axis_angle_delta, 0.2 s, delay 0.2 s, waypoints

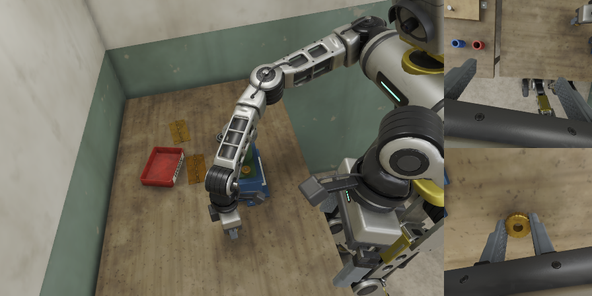R 522 36 824, -1 0 -100, -2 100 0, 31. L 387 310 1168, 27 -7 -96, -26 -97 0, 110. Base. Camera 543 540 1648, -5 -70 -71, -97 21 -14

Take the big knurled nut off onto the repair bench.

right position: 0.4 0.7 -3.0; rotation: 0.04 -0.93 -0.37 0.6; gripper: 2.1
left position: 0.0 0.0 0.0; rotation: -0.96 0.04 -0.26 0.1
base: 0.0 0.0 0.0
